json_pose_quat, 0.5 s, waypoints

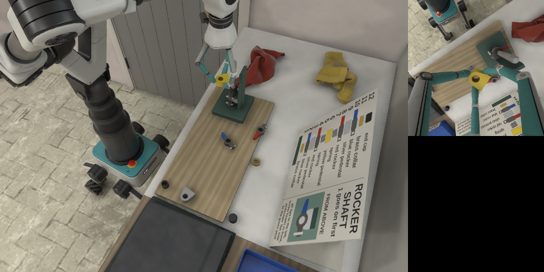R 501 115 240, 0 0 -100, 81 58 -1, 34, tips 0 -21 197, 23 10 199, -22 10 199. Camera 843 -463 937, -33 45 -83, 85 53 -5
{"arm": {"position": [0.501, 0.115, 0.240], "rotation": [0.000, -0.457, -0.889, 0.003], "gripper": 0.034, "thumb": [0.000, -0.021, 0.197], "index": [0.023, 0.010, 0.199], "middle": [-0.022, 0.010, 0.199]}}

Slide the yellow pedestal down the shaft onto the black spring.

{"arm": {"position": [0.499, 0.203, 0.276], "rotation": [0.001, -0.654, -0.756, 0.000], "gripper": 0.019, "thumb": [0.000, -0.015, 0.196], "index": [0.005, 0.005, 0.194], "middle": [-0.005, 0.006, 0.194]}}
